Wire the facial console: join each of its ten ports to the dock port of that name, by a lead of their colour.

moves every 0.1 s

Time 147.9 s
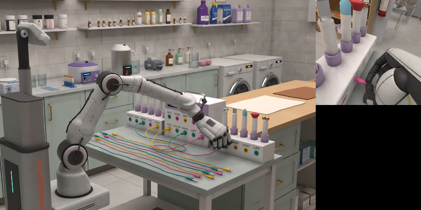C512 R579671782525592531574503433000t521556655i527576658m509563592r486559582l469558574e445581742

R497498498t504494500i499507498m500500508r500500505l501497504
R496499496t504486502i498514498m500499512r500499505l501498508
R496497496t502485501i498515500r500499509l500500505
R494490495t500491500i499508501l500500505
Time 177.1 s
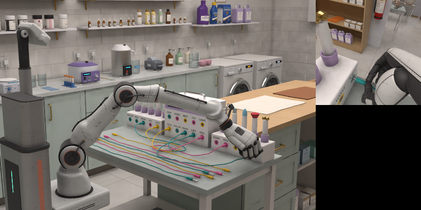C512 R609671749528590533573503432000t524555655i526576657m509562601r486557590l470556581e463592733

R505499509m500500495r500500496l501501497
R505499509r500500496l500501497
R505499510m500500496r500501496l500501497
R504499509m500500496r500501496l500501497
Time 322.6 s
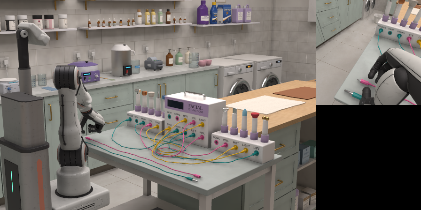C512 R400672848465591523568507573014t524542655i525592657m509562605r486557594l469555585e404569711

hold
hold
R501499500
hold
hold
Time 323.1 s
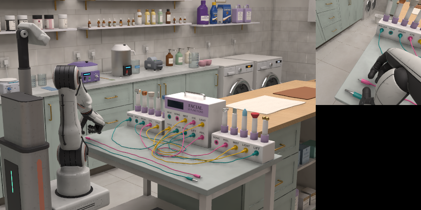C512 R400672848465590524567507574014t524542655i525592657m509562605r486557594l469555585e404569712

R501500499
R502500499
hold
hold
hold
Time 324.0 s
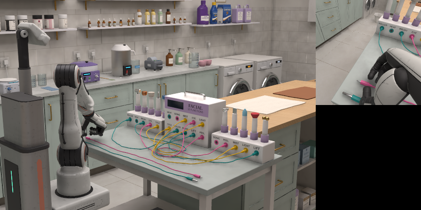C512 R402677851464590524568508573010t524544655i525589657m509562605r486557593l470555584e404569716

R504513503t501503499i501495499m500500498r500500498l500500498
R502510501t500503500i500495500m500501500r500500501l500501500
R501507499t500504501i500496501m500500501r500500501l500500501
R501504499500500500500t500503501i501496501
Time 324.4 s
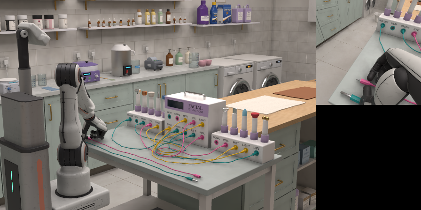C512 R402681852464590524568508573005t525547654i525585657m509562605r486557594l470556584e404568720

Rt500503500i501495500
Rt500503500i501494500
Rt500504500i500494500
Rt500504500i500494500
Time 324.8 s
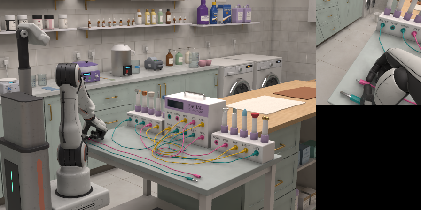C512 R403681852464590524568508573000t524551655i526579658m509561606r486557594l470555585e404568721

Rt500502499i500497498m500500499r500500499l500500499
Rt500505497i501495496m500500496r500500496l501501497
Rt501508495i502492494m500499495l501501496
Rm500500495r500500496l501501496
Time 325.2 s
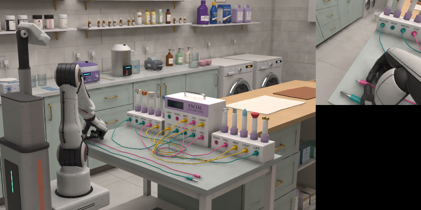C512 R403681852464590524568508573000t524551654i526577657m509561601r486557590l470556581e404568721

Ri501492496m500500495r500500496l501501496
R501493499t501505498i501495498m500500495r500500496
R502484499i501496498m500500496r500501496l500501497
R506474499500502500500i501495498m500500496r500501496l500501497
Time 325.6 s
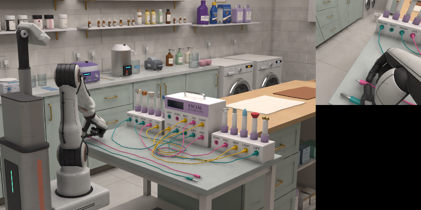C512 R403677852464590524568508573000t524551654i527578657m509561595r486557585l470558577e404568719

R512468501500504499500t501504498m500500496r499501496l500501497
R523466508500508499500t501505498m500501497r499501497l500501497
R534468513500512498500t501506497m500501497r499501497l500501497
R541471517500515498500t501507497i501494497m500502498r500502498
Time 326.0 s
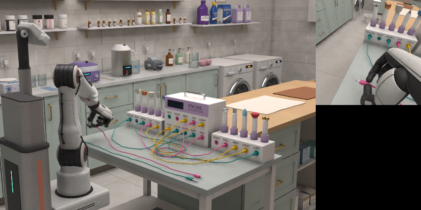C512 R415663856469591529578506562000t524551654i526577657m509562591r486558581l469559573e403569715

R543472518500516498500t501508497i501493496m500502498
R544472519500517497500t501509497i501492496r500502499
R544472519500517497500t501510496i502491495r499502499
R544472518500518497500
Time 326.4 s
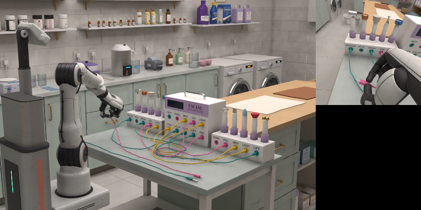C512 R434651864479592535591505542000t524551655i526577657m509564589r486561580l469559572e404568723

R544474516500518497500
R545477510500519496500
R546482504500520496500
R546487495501520497500
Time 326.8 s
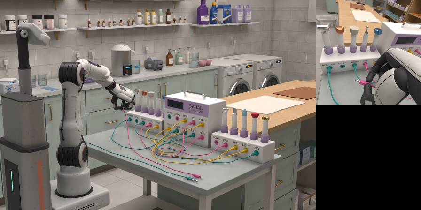C512 R451643868491592538598502518000t524551655i527577657m509564589r485561580l469559572e405569732

R543493488501520497500
R542499481500520496500
R541502477500520496500
R540505474500519496500
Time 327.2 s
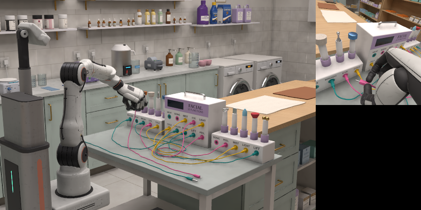C512 R470642861506592539599498489000t524551655i527577657m509564589r485561580l469559572e407569735

R539506472500519497500
R540507471499520497500
R540506471499521497500
R539506472499520497500
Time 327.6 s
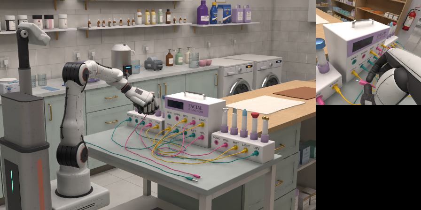C512 R487644849520592535592495462000t524551655i527577657m509564589r485561580l469559572e409570738

R540507472500520496500
R540507473500520496500
R539507475499519497500
R538509484499516497500
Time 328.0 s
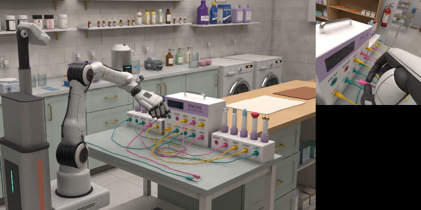C512 R505647837532591527577491437000t524551655i527577657m509564589r485561580l469559572e413571744

R535511496499511498500
R526511505499506499500
R518509509500503499500
R508504506
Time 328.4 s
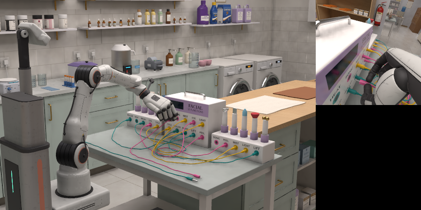C512 R517652838536590523570490429000t524551655i527577657m509564589r485561580l469559572e420575754

R502500501
Rt502508496i501492496
Rt501505497i500495497m500500499
Rt501504498i500496498
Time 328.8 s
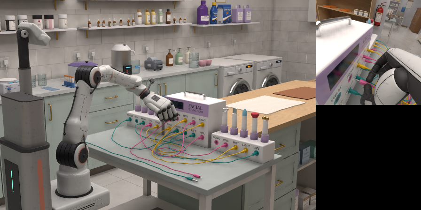C512 R517652838537590523570490429000t525551655i526577657m509564589r485561580l469559572e420575755

Rm500500501
Rt501505498
R499499498l500500501
hold
hold
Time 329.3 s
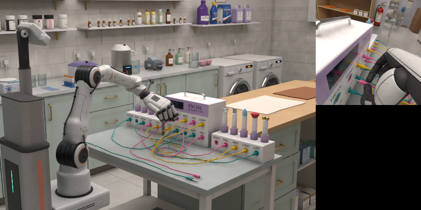C512 R517652838537590523570490429000t525551655i526577657m509564590r485561580l468559573e420575754

hold
R503498502497501502500
R506497505495503505500
R506499505
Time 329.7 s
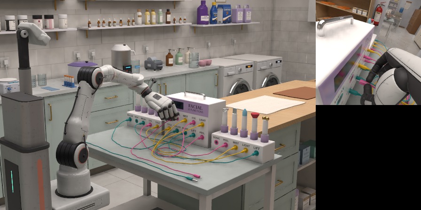C512 R518652840533593518569490428000t525551655i526577657m509564590r485561580l468559573e422577758

R505499504t501506497i501495497l501500500
R503499502500500500500t501507497i501494497
R503499502m500500499l501500499
R503500502t501506498i501495498
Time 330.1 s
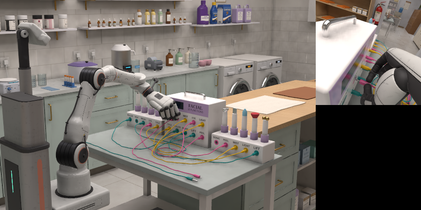C512 R520652841533593518568490428000t525551655i526577657m509564589r485561580l469559572e424579760

R503499503t501505498i501496498
R504498503m500500501l501500500
R504499503l501500501
R503499502
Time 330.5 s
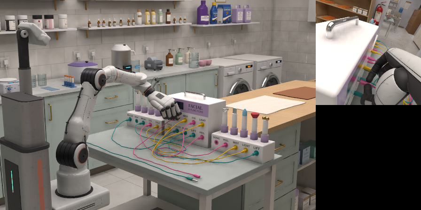C512 R521652843533593518568490428000t524551655i526578657m509564590r485561580l469559573e425580762

Rt501506497i501494497
Rt501507497m500500499
Rt501508496i501493496
Rt501506497i501494497
R499499498t500502499i500498499m500500501l500500499
R498499497t500499500i500501500l500500501
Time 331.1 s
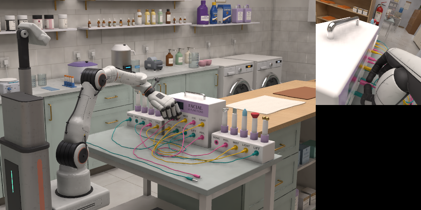C512 R522652843533593518569490428000t524551655i526578657m509564589r485561580l469559573e425580762

Rt500498500i500502500l500500501
Rt500498500i500502500l501500500
Rt500497500i500504500m500500502r500499501l501499501
R499500498t500493500i499509500m500499507r501497504l501497504
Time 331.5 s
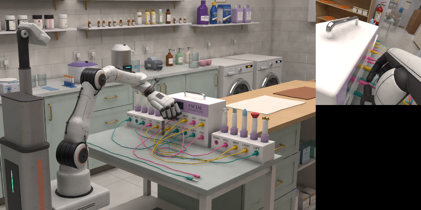C512 R521652842533593518569490428002t524549655i526580657m509564591r485561580l468559573e425579762

R495501495t500495500i499508499m500498510r501495506l501499503
R492501493t500506500i500495500m499498513r500498512l501498510
R491501492i500495500
R494500494t500507500i500495500l501499506
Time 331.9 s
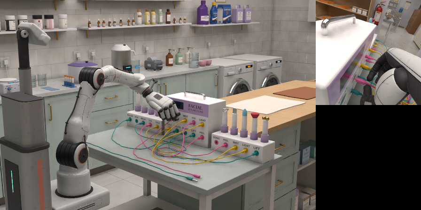C512 R518653840533593518569489428000t524550655i526582657m509561605r486557592l469556583e423578760

R497500496t500504500i501494500
hold
Rt500503500i501494499
Rt500504500i500496499
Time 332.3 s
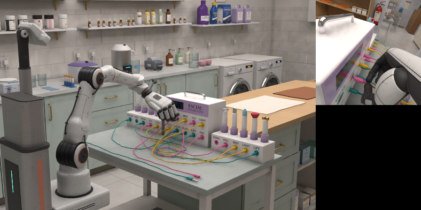C512 R518653840533593518569490428000t524554655i526577658m509561605r486557594l470556584e422578759

hold
R500499500t500505500i500499500
R502498502t500505499
R504497503t500506499i500499499
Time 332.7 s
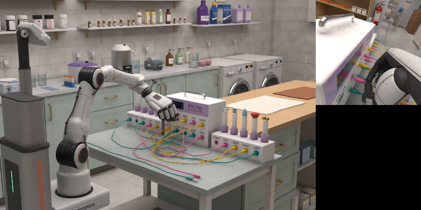C512 R518653840533593518568490428000t523558656i526577658m509561606r486557594l470556584e423578759

R506498505t501502499i500498499
R507499506t503505497i501494497m500500498r500500499l500500499
R508499506t503506496i502492496m500500496r500500496l500500497
R509498508t502507496m500499495l501500496
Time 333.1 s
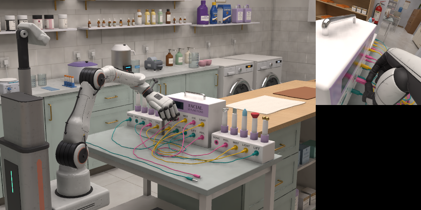C512 R519652841533593517568490427000t523558656i526577658m509562604r486557592l469556583e424579761

Ri501491496m500500495r500500496l501501496
Rt502508496i501491496m500500495r500500496l501501496
hold
Rt502510495i502490495m500500496r500501496l500501497
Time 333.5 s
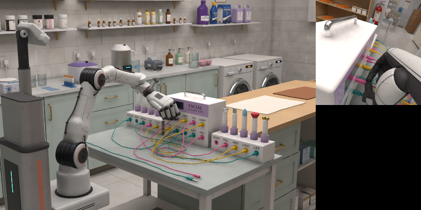C512 R520652842533593518568490427000t523557655i526577657m509562598r486557587l470557578e424579762

hold
R502500500t502504497i501496497m500500499r500500499l501500500
R498500497t501493500i499506499m500501505r500499506l500499502
R497501496t501486499i498513499m500501506l501496505
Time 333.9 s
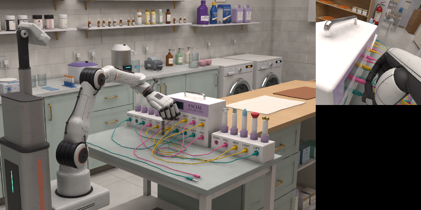C512 R520652842533593518568490428000t524557655i526577657m509562595r486558585l470557577e424579761

R496498495t500484500i498514500m500500504l500498507
R495490493t500491500m500500503r500500503
R493482490500501500500i500502500m500500503r500500503l501500502
R493479480500504500500m500500503l501501501
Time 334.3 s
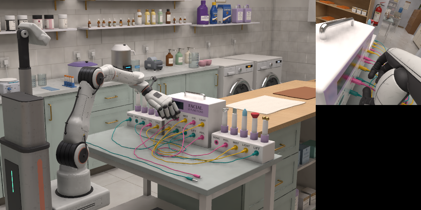C512 R518649839533593518568490428013t524542655i524591656m509562602r486557592l470555584e422577758

R495480470500507500500m500500503
R502491460499512500500
R508502454499517499500
R511509451499520499500
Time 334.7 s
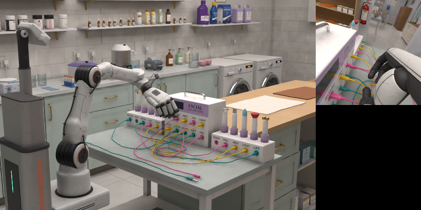C512 R518645823537592512555489417013t524542655i525591656m509562605r486557593l470556584e420574752

R512509450498520499500
R512509450498520500500
R512509450499520500500
R512509451499519499500
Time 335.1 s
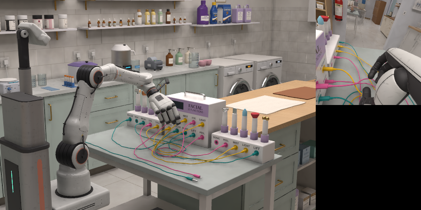C512 R523648802539592500529488405013t524542655i525591656m509562605r486557593l470556584e423574750

R512510450498520499500
R512510450498520499500
R512509451498519499500
R512508451498519500500
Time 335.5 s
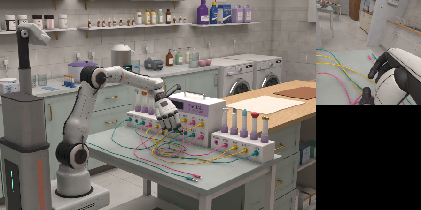C512 R528652780539591488501486401013t524542655i525591656m509562605r486557593l470556584e428575748

R512509451498520500500
R512509451499520499500
R512509451499519499500
R512509450498519499500
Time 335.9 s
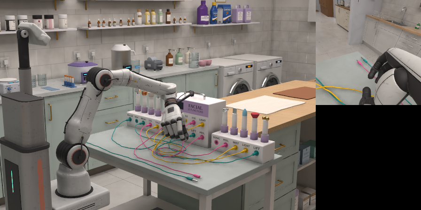C512 R533656759534591477473486405013t524542655i525591656m509562605r486557593l470556584e435577747

R512509450498519499500
R512509450498520499500
R512508452499519499500
R512510452499518499500
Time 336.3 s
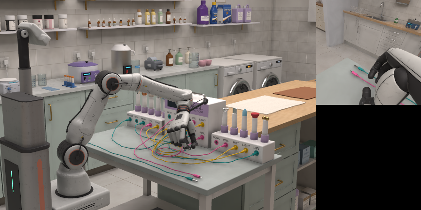C512 R538660737527590467447485417013t524542655i525591656m509562605r486557593l470556584e445581744

R512512453499517499500
R512517461499514499500
R511520470499510499500
R508520482
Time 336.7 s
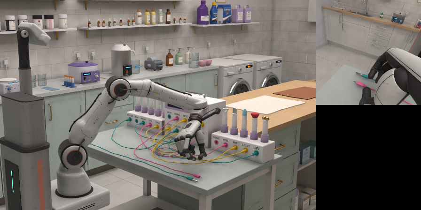C512 R542666721520590461431485429013t524542655i525591656m509562605r486557593l470556584e455587741

R505516491499501500500
R502508497
hold
hold
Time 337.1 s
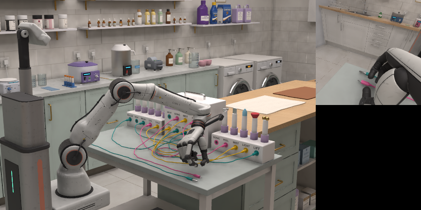C512 R544672717519590460430484431013t524542655i525591656m509562605r486557593l470556584e458589740

R499499500
hold
hold
R499499500
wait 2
R495503496t500501500i500499500
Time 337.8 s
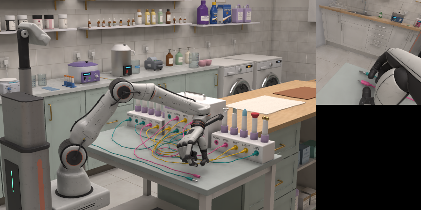C512 R544672717519590460430484431013t524542655i525591656m509562605r486557593l470556584e458589741

R490508491t500503499i500498499m500500499l500500499
R488512489500501499500t500502500i500498500m500500501l500500501
R490512490t500501500i500499500m499500500l500500501
R493512493501500500500t501504499i501496499m500500498r500501498l500500498
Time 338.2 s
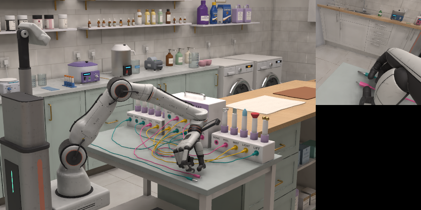C512 R540678713520589460429485431010t524544655i525590656m509562605r486557593l470556585e456587739

R496511497t500503500i500496500m500500501r500500501l501500500
R498508499t500503500i500496501m500500501r500500501
R499505500t500502501i500496501l500500501
Rt500503500i501495500
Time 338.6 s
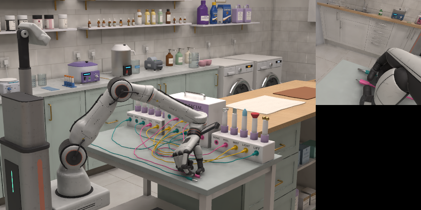C512 R540681712520590460429485431004t525548655i525585657m509562605r486557594l470555585e456587739

R499500500t500503500i501495500
Rt500504500i501495500
Ri500495500
Rt500504500i499500500
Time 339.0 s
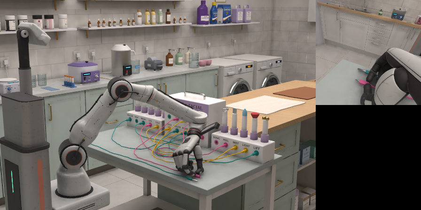C512 R540681712520590460429485431000t525552655i526579657m509562605r486557594l469555585e456587739

Rt500500499i500499499
Rt500503498i501495498m500500498r500500498l501500498
Rt501506497i502492496m500499495r500500496l501501496
R499498499t501508496i502491495r500500496
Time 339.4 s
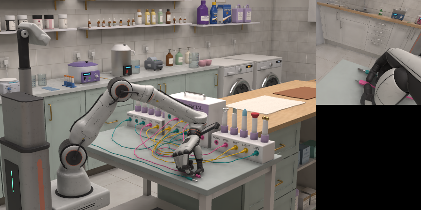C512 R540681712519590460429485431000t525552655i527579657m509561602r486557591l470556582e456587739

R499492500i501491495m500500495r500500496l501501496
R498484502t501510495m500500495r500500496l501501497
R498475506500497500500m500500496r500500496l501501497
R499470511500494500500m500500496r500501496l500501497
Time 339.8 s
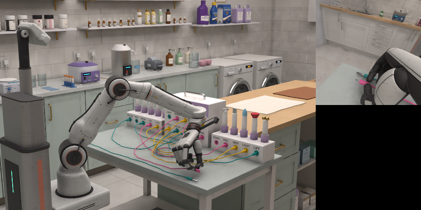C512 R539675714520590461431485430000t524552655i526579657m509561596r486557586l470557578e454585739

R502473519501488500500m500500496r499501496l500500497
R505480525502484500500m500500496r499501496l500501497
R506485528502482500500m500501496r499501497l500501497
R506488528502481500500
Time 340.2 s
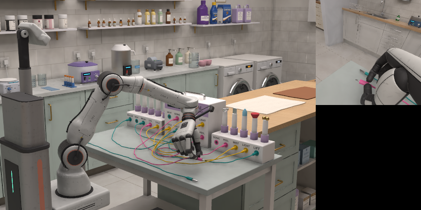C512 R543665726529591469451487414000t524552655i526579657m509562591r486558581l469559574e446580740

R506489527502481499500m500502498r500502498l500501498
R507489528502481499500
R507490528502481500500
R507492527503481500500r499502499
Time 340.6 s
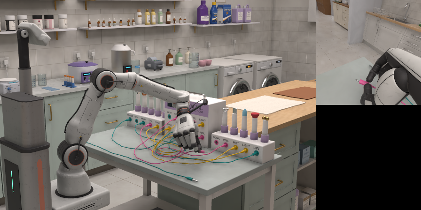C512 R546661738536591481477489403000t524552655i526579657m509563589r486560580l469560572e438577741

R507494528503480499500
R507495527503480499500
R507497527503481500500
R507498527502481500500
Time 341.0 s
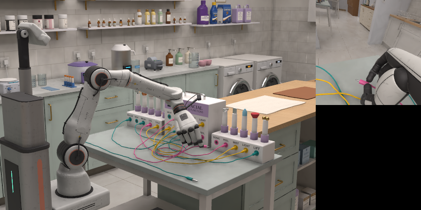C512 R550660751539592495506493400000t524552655i526579657m509563589r485561579l469560572e432574739

R507502527502481500500
R507503528503480499500
R507505527503481499500
R508506527503481500500
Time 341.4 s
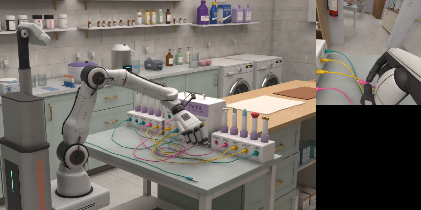C512 R553662763539592507530495405000t524552655i526579657m509563589r485561579l469560572e429573739

R508507527503480500500
R508507527503480499500
R509508527503481499500
R510509528503482500500
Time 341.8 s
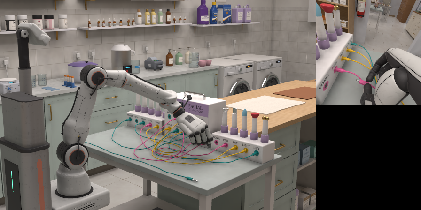C512 R558666777534591523559498420000t524552655i526579657m509563589r485561579l469560572e428573738

R514510528503485500500
R517511527502488499500
R516511521502493500500
R513508514
